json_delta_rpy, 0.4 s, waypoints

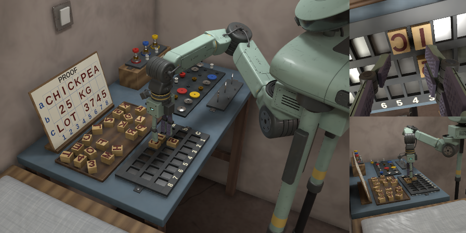R 554 202 74, 0 0 -100, 5 -100 0, 46. Base. Camera -145 913 852, 54 -61 -58, -74 -68 2

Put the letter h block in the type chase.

{"arm": {"position": {"x": 57.3, "y": 82.3, "z": 0.9}, "rotation": {"roll": 0.0, "pitch": -0.2, "yaw": -30.0}, "grip": 0.39}, "base": {"forward": 0.3, "left": 0.1, "turn_left": 0.0}}
